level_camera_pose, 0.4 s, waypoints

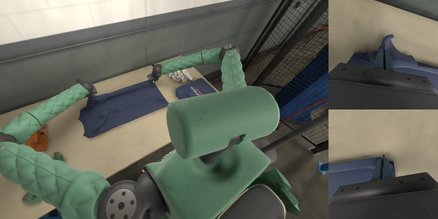R -27 965 976, -25 90 37, 83 0 55, 5. L -484 922 730, -27 88 40, 83 0 55, 3. Base. Camera 1828, 7 82 57, 100 -9 0
R493741494475590537583500555005 L379730432473588540583500555003 B500500500

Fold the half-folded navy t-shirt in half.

R496743489469582547583500555006 L384735424468582548583500555000
